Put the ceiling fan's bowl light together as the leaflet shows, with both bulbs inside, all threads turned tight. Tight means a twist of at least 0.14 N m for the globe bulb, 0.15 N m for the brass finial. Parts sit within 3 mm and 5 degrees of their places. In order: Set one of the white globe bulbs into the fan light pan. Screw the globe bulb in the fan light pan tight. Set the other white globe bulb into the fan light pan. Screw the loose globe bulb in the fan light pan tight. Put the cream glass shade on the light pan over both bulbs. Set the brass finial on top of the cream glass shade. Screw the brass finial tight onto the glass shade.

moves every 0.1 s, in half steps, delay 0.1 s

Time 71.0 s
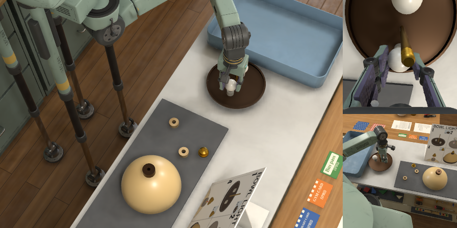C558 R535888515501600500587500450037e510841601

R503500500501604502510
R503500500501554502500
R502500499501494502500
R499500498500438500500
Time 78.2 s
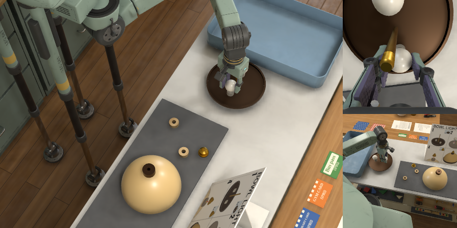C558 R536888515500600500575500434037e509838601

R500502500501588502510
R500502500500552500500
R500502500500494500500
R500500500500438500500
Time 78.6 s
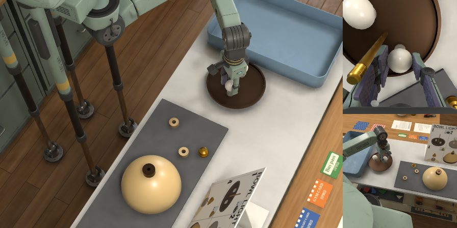C558 R536888515500600500538500407041e510840601

R500498500500402500500e497484500
R500498500500386500500
R500500500500384500500
R500500500500386500500
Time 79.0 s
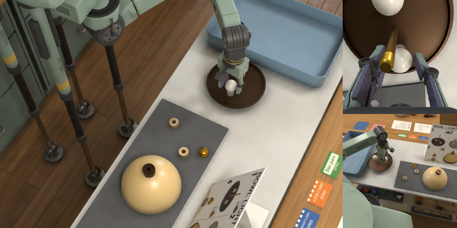C558 R536888515500600500584500445047e509837601

R500500500500384500500
R500500500500384500500
R500500500500392500500
R500500500499432498500
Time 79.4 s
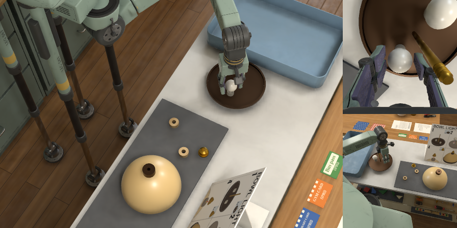C558 R536888515500600501597500525047e508831601

R500500500499472498500
hold
hold
R500498500500516500484
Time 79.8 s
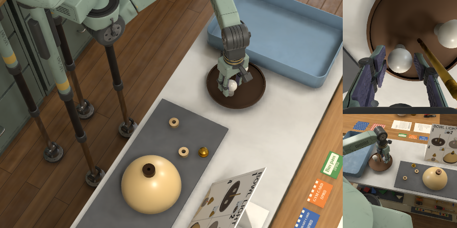C558 R536888515500600500584500554047e507829601

R500496500501536502500
R500496500501568502500
R500500500500596500500
R499500498500614500500
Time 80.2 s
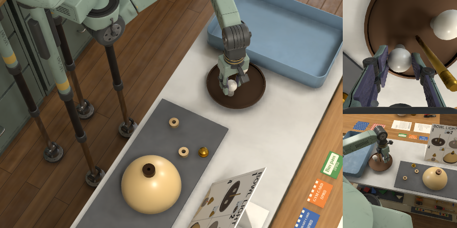C558 R536888515500600501595500531038e508831601

R500500500500618500500
R500500500500616500492
R500500500500616500500
R500500500500614500500
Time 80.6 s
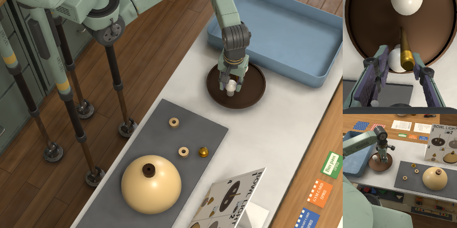C558 R536888515500600500587500450037e509836601

R500500500500606500510
R500500500500556500500
R500500500500494500500
R500500500500438500500e498494501
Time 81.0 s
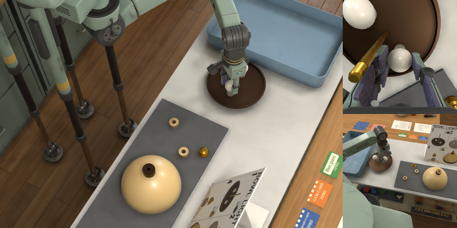C558 R536888515501600500538500407040e510840601

R500500500500402500500
R500500500500388500500
R500500500500384500500
R500500500498384501500
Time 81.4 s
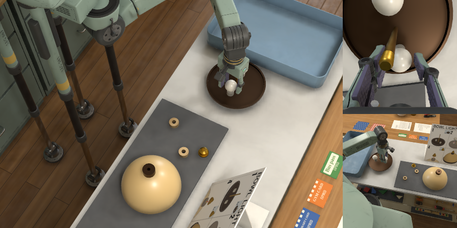C558 R536888515500600501583500445047e509837601

R500500500500386500500
R500500500500384500500
R500500500499396498484
R500500500499446498500
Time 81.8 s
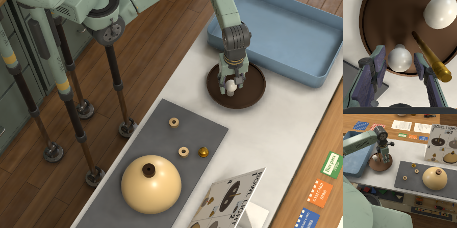C558 R536888515500600501597500525047e508832600

R500500500500506500500
R500500500500562500500
R500500500500598500500
R500500500500614500500
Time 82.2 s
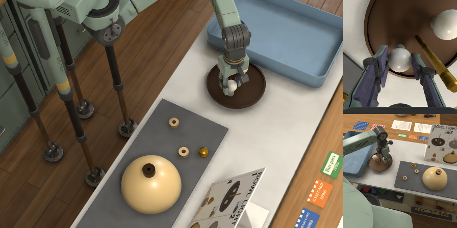C558 R536888515500600500595500531038e507831601

R500500500501614502491
R500500500501618502500
R500500500500614500500
R500500500501616502500
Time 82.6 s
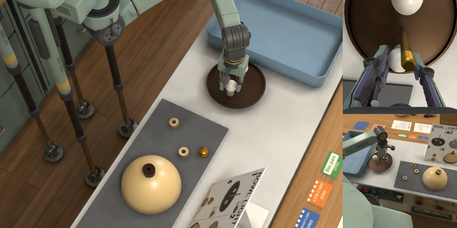C558 R536888515500600500592500460037e509837601

R500500500501608502510
R500500500501564502500
R500500500501518502500
R500500500500492500500
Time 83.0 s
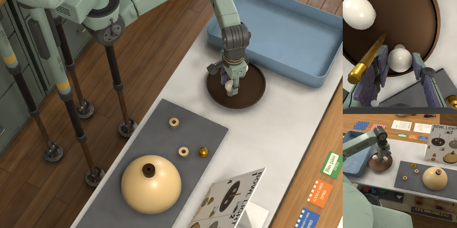C558 R536888515500600500535500406041e510841601

R500500500500488500500
R500500500500488500500
R500502500500480500500
R500502500500446500500
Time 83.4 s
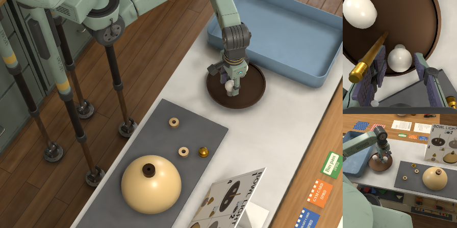C558 R536888515500600500541500409047e510840601

R500500500500408500500e499490498
R500498500500390500500
R500500500500382500500
R500500500500384500500
